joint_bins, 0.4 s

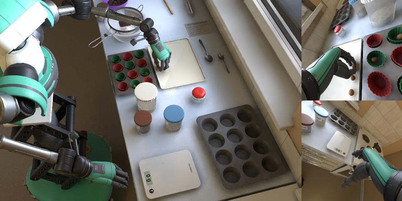R joints 27 146 -54 136 -44 13 163, 298 -435 193, 0 0 -100, 100 0 0, 96, tips 15 -12 123, 21 106 124, 4 106 125, -13 107 122, -28 104 102. L joints 51 46 -57 80 82 -55 -32, 552 199 19, 0 0 -100, -61 79 0, 11, tips 15 -33 124, 24 -60 126, 6 -59 125, -10 -40 65, -21 -39 59. Torso joints 352. Base. Camera 421 -931 1338, 4 58 -82, 99 -10 -2

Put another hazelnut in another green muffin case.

129 128 128 128 128 128 128 255 128 128 128 128 128 128 128 128 128 128 128 128 128 128 128 133 143 127 154 128 123 146 0 129 127 127 128 130 127 128 130 128 128 127 127 128 128 127 128 128 128 128
